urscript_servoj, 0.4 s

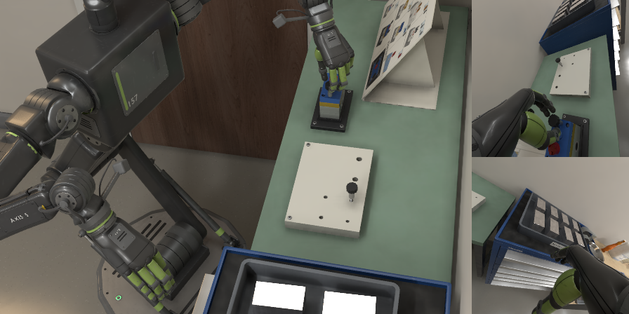R joints 13 83 10 125 76 -82 34, 400 -374 204, 0 0 -100, 100 0 0, 96, tips 15 -12 123, 21 106 124, 4 106 125, -13 107 122, -28 104 102. L joints 119 87 -116 123 88 -55 7, 409 318 137, 0 1 -100, -87 49 0, 30, tips 15 -25 124, 24 -69 125, 6 -69 125, -10 -40 66, -22 -39 60. Torso joints 419. Base. Camera 1031 -796 1302, -44 51 -74, 82 57 -10
servoj([0.2245, 1.4433, 0.1660, 2.1804, 1.3269, -1.4293, 0.5903]) # right
rq_move(0) # right
set_thumb([0.015, -0.012, 0.123]) # right
set_index([0.021, 0.106, 0.124]) # right
set_middle([0.004, 0.106, 0.125]) # right
set_ring([-0.013, 0.107, 0.122]) # right
set_little([-0.028, 0.104, 0.102]) # right
servoj([2.0711, 1.5167, -2.0298, 2.1417, 1.5332, -0.9529, 0.1274]) # left
rq_move(176) # left
set_thumb([0.015, -0.025, 0.124]) # left
set_index([0.024, -0.069, 0.125]) # left
set_middle([0.006, -0.069, 0.125]) # left
set_ring([-0.010, -0.040, 0.066]) # left
set_little([-0.022, -0.039, 0.060]) # left
set_torso([0.419])
set_base([0.000, 0.000, 0.0000])

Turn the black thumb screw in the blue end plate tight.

servoj([0.2259, 1.4442, 0.1644, 2.1799, 1.3274, -1.4285, 0.5903]) # right
servoj([2.0967, 1.3994, -2.0716, 2.3276, 1.0424, -1.2558, 1.2048]) # left
rq_move(175) # left
set_index([0.024, -0.070, 0.125]) # left
set_middle([0.006, -0.070, 0.125]) # left
set_little([-0.021, -0.039, 0.060]) # left
set_base([0.000, 0.000, -0.0001])
